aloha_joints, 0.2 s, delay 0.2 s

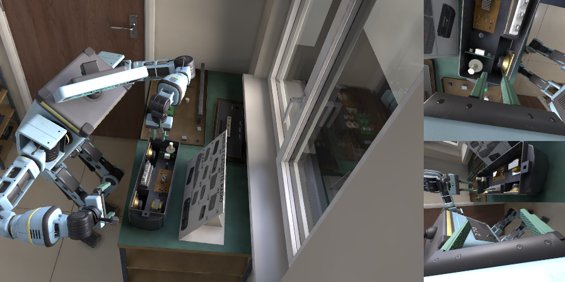R joints 108 89 -66 110 149 -80 -3, 394 -327 232, -5 85 -52, 37 -47 -80, 108. L joints 133 30 -84 120 -76 94 18, 394 83 172, 0 -1 -100, -96 -28 0, 32. Torso joints 335. Base. Camera 877 -946 1461, -15 65 -75, 92 36 13
[2.319, 0.520, -1.471, 2.102, -1.332, 1.645, 0.309, 0.29, 1.880, 1.559, -1.155, 1.919, 2.598, -1.396, -0.051, 0.98, 0.335, 0.000, 0.000, 0.000]

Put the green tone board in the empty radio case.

[2.279, 0.905, -1.473, 2.285, -1.349, 1.668, 0.122, 0.34, 1.879, 1.559, -1.156, 1.919, 2.597, -1.396, -0.051, 0.98, 0.336, 0.000, 0.000, 0.000]
